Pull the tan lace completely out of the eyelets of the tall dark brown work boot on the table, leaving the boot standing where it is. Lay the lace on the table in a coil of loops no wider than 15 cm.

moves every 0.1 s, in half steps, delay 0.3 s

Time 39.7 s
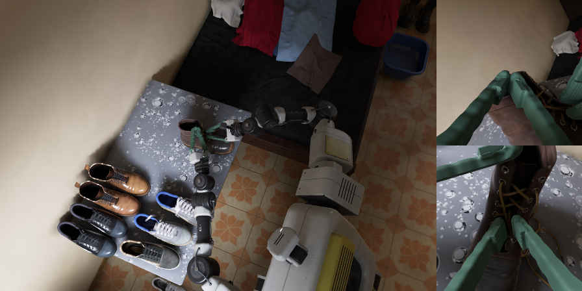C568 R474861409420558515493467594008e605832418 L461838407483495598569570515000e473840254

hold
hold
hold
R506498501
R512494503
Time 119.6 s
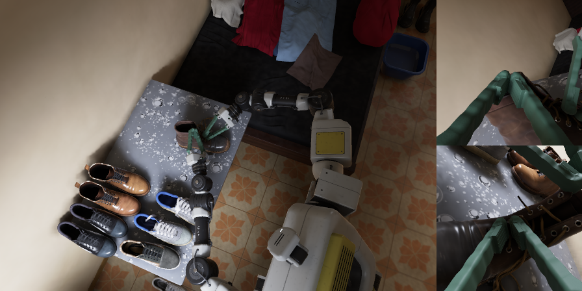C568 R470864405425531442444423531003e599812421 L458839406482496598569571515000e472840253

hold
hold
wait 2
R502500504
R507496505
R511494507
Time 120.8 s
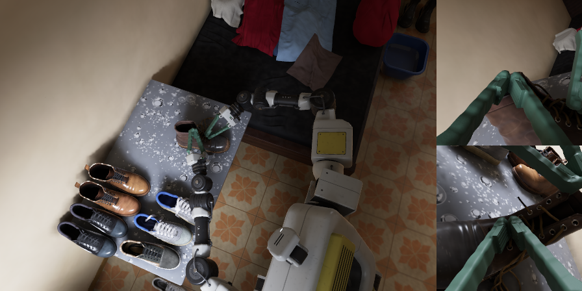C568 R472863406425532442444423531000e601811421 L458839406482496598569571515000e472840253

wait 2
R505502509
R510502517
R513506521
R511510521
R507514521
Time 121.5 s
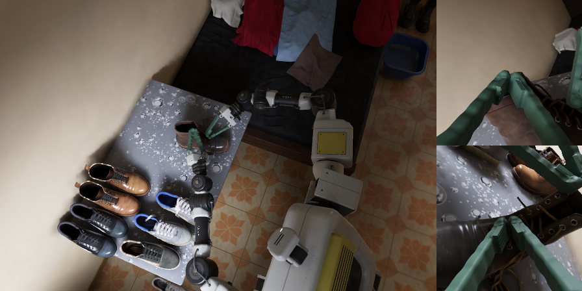C568 R473862407425532442444423531000e602811421 L458839406482496598569571515000e472840253

R500516520
R499512510
hold
hold
hold
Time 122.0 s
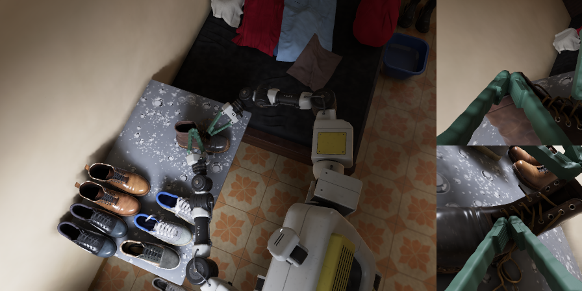C568 R475865412425532442444423531000e601812421 L458839406482496598569571515000e472840253

R498502502
R498502502500500500510
hold
hold
hold
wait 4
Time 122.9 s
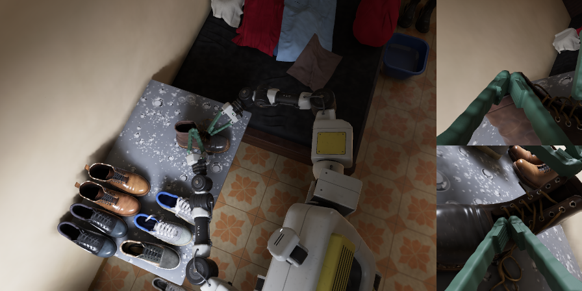C568 R475865412425532442444423531000e601812421 L458839406482496598569571515000e472840253

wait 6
R511494507
R519488510498502500500
R517488506496512497500
R508494499491520491500
R503494494490524487500
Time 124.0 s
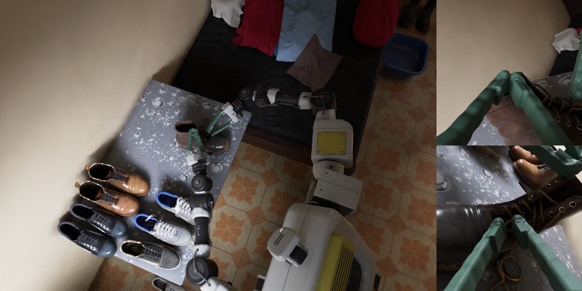C568 R476864412425532442444423531010e602812421 L458839406482496598569571515000e472840253

R501496492490526487500
R501496492488528487500
R501496494488528487500
R499496494490526487500
R499496492490526487500
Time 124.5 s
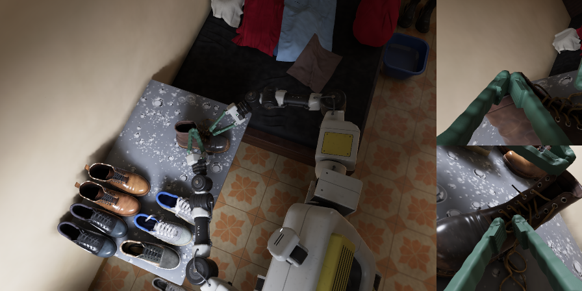C568 R478861411418535454445430546010e613811419 L458839406482496598569571515000e472840253

R501496494488526487500
R501496494490524487500
R500498496495516491500
hold
hold
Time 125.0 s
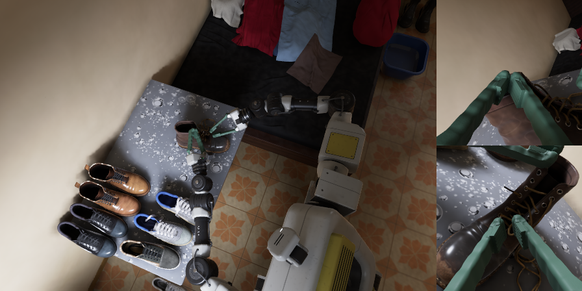C568 R479860409413541472452442566010e620810417 L458839406482496598569571515000e472840253

hold
R490506501491510505500
R482508500483520508503
R480508500479524509503
R480506500481524510497
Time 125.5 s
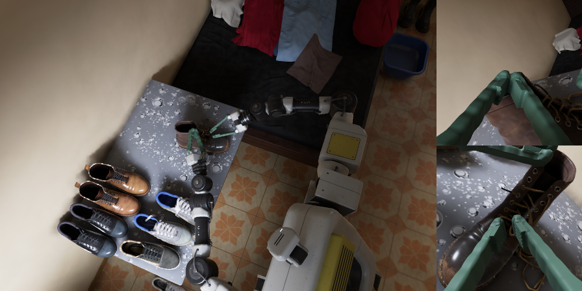C568 R479859408413544477454446570010e621810417 L458839406482496598569571515000e472840253

R480508500483522510500
R482510500485520508500
R484512502
R486514504
R486514504
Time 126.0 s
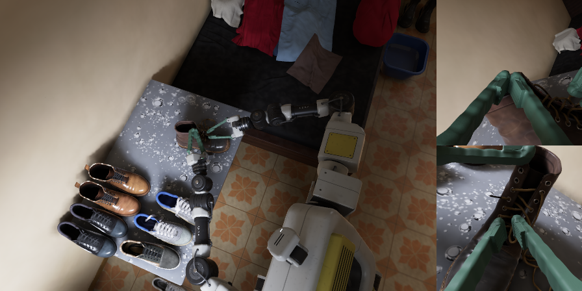C568 R474861408406534489474456586007e619811417 L458839406482496598569571515000e472840253

R488514503
hold
hold
hold
hold
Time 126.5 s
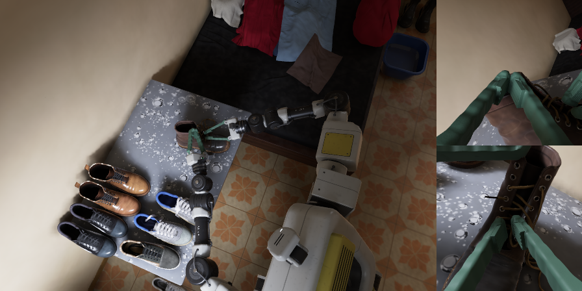C568 R470863408405531492479458588007e615812418 L458839406482496598569571515000e472840253

R498504502498500500493
hold
hold
R498502502
hold
hold
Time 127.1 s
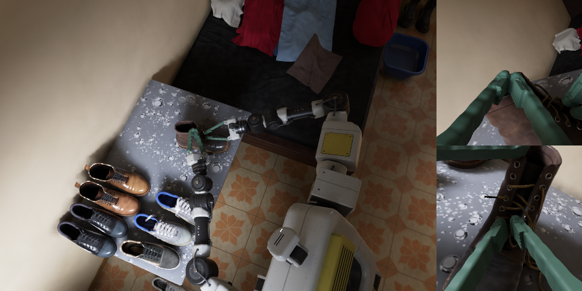C568 R470864408405531492479459589002e615812419 L458839406482496598569571515000e472840253

hold
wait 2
R504502502509490495500
R510502501519478492500
R510500503523474491500
R510500501521474491500
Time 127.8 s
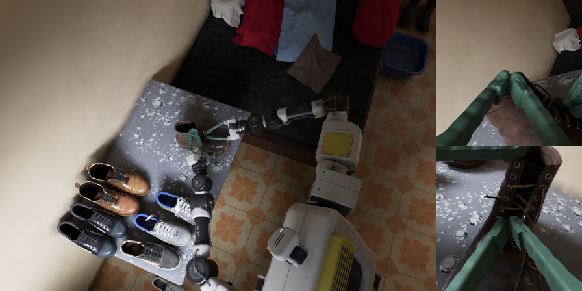C568 R470864408405531492479459589000e615812419 L458839406482496598569571515000e472840253

R510502501521474489500
R510502501523472489500
R508504503525474493500
R506504503526476495500
R504506503526476495500
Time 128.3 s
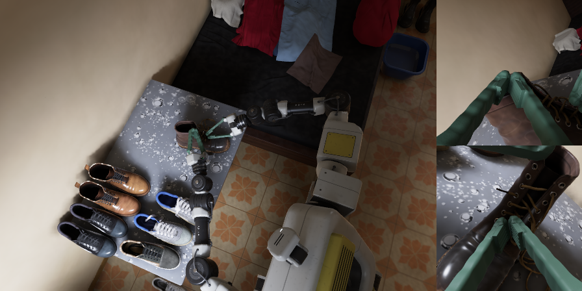C568 R473863408411541479457446572000e616811418 L458839406482496598569571515000e472840253

R503506506526476495500e481486506
R503508506526476495500
R503506506528476495500
R504508503528478495500
R503506506526478495500
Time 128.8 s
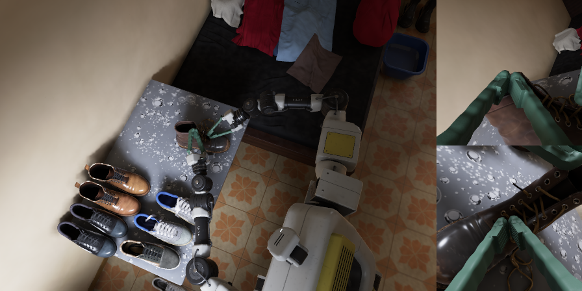C568 R475864408420552470440434545000e612809419 L458839406482496598569571515000e472840253

R503506506526476495500
R503506506526476495500
R503508506528476495500
R503508506528476497500
R503508506526478497500
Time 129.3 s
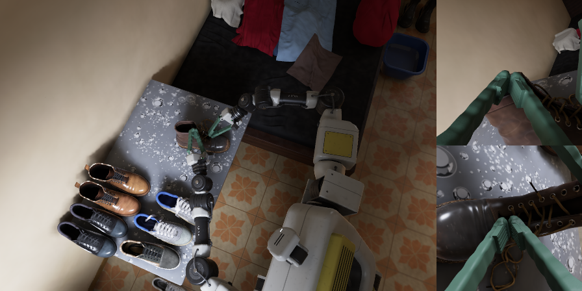C568 R476865409429563468431429513000e606806420 L458839406482496598569571515000e472840253

R503508508526478497500
R501506508528478497500
R501508508528476497500e476480503
R501508508528476497500e477478497
R501506508528478497500
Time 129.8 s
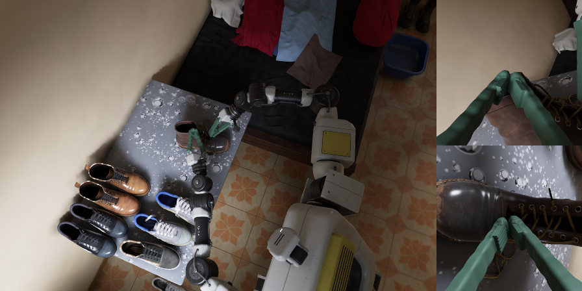C568 R477867410438572470430431480000e600803421 L458839406482496598569571515000e472840253

R501508508526478497500
R501508508526476499500
R501508510526476499500
R501506508526476497500
R499506508526476497500
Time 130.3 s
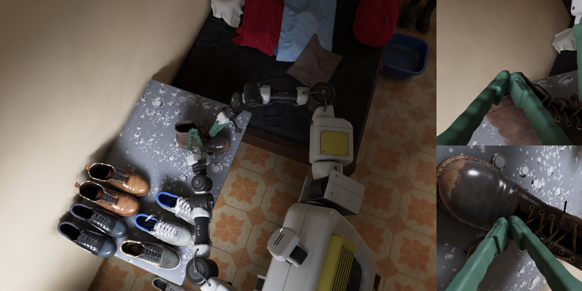C568 R478868412445581477436442449000e594799421 L458839406482496598569571515000e472840253

R499506508526476497500e482496500
R501506508526476497500e484496498
R501508508526476495500e480494498
R499506508526474495500e482488500
R499506508524476497500
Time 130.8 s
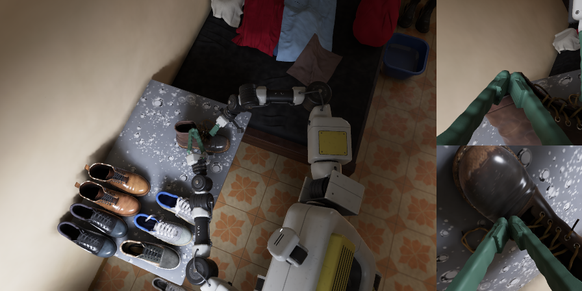C568 R478869414451586486450459423000e590797421 L458839406482496598569571515000e472840253

R501504506514486498500
hold
hold
hold
R501500494
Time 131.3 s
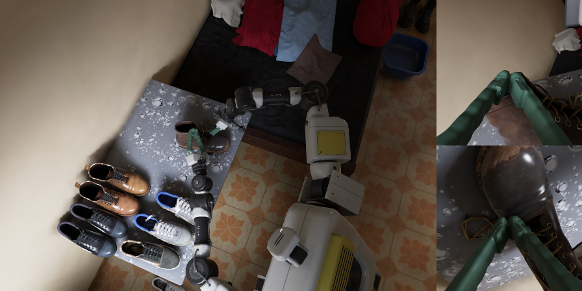C568 R479870415455589495467478408000e586795420 L458839406482496598569571515000e472840253

R505496487
R506494487
R507496489
R503498494
R500500498
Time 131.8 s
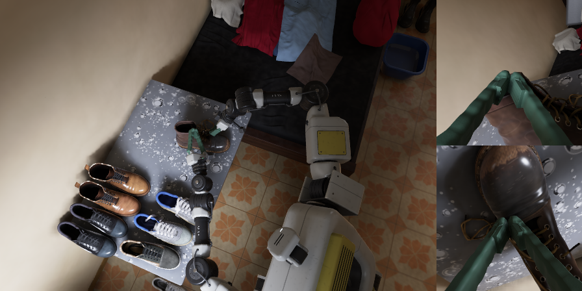C568 R479869414455589495467478408000e587794420 L458839406482496598569571515000e472840253

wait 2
R500504502
hold
R498504502500500500511
R498502502
hold
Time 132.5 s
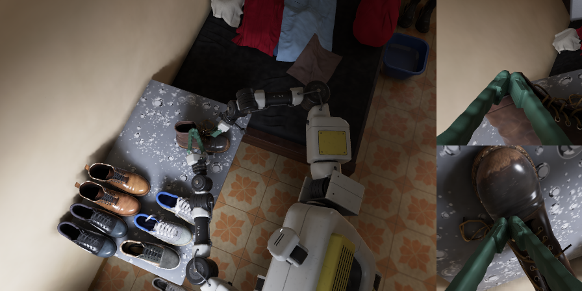C568 R480868412455589495467478408000e588794420 L458839406482496598569571515000e472840253

hold
hold
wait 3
R506490501
R510478503502498502500
R508480501509490509500e527516503
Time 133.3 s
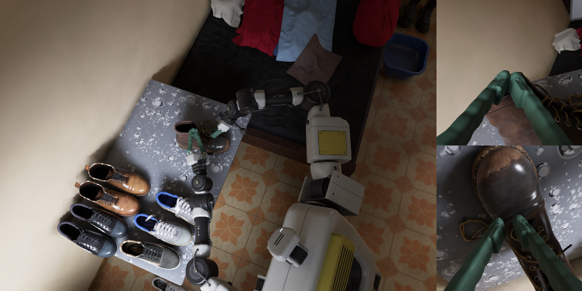C568 R480868412455589495467478408011e588794420 L458839406482496598569571515000e472840253

R504492502516484516500e541532505
R502500502519480520500
R500498502519478522503
R500496500519480522503
R502498500519480522503
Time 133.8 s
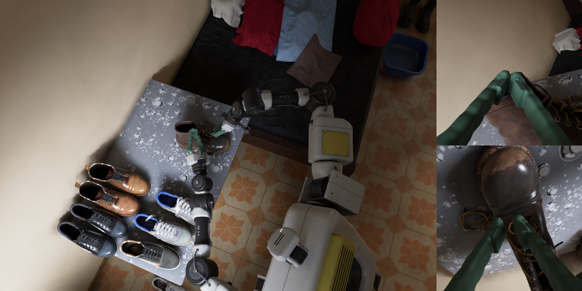C568 R482865412448586498476484404011e593797421 L458839406482496598569571515000e472840253

R500498500519480522496
R500500500519480522500
R500500498519478522500
R502498498519478522500
R502498498519478522500
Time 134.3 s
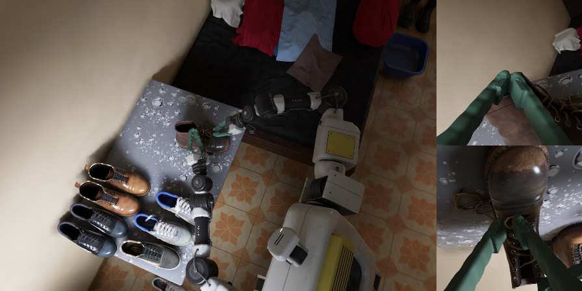C568 R483863411432574502497499400010e607804420 L458839406482496598569571515000e472840253

R502498498519480522500
R502498500519480522500
R502498498519480522500
R500498498519478522500
R500498498517480520500
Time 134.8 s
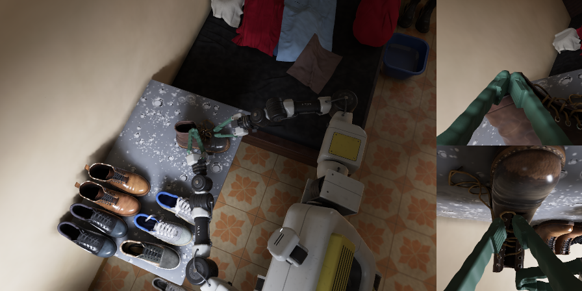C568 R483862411419559499515519403010e620809417 L458839406482496598569571515000e472840253

R502500500510488513500
hold
R498502502
R498502502500500500500
R498502502498502500500
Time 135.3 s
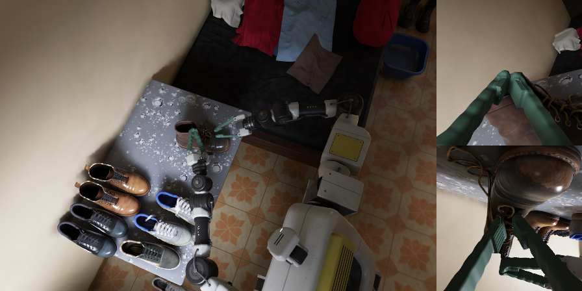C568 R484861410411546493525535410010e627811415 L458839406482496598569571515000e472840253

R492504501489508505500
R484504500479514509500
R482506498475518509500
R482506498475520509500
R482504498475520511500
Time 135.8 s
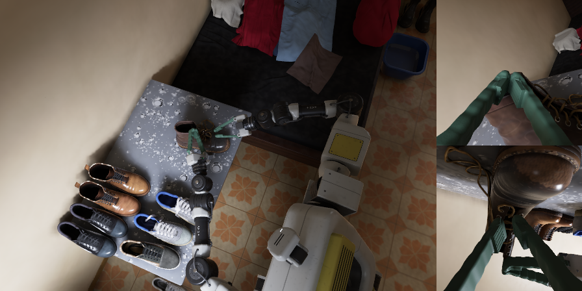C568 R483861410410543495520531407010e627811415 L458839406482496598569571515000e472840253

R482506498475518511500
R482506500473518509500
R482506500473518509500
R484506500477518509500
R484506500481516508500
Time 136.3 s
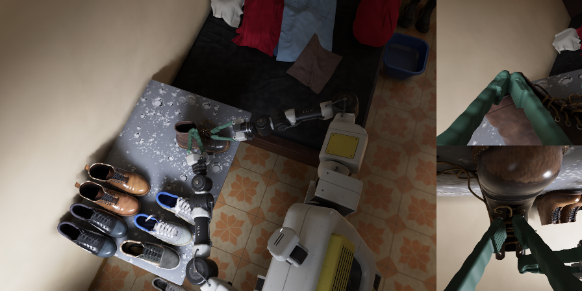C568 R478862409406534501501508400010e624811416 L458839406482496598569571515000e472840253

R482506500489508505500
R482508502
R482508502
R484506504
R490504503
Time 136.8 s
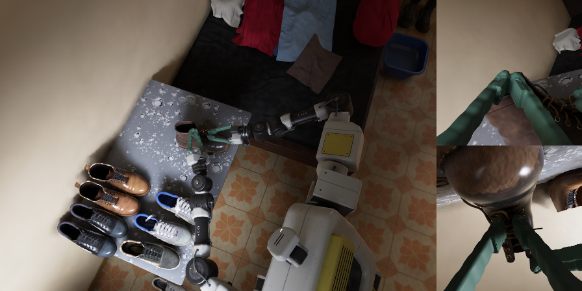C568 R474863408405529507490491401010e618812418 L458839406482496598569571515000e472840253

hold
hold
hold
R498502502500500500489
hold
hold
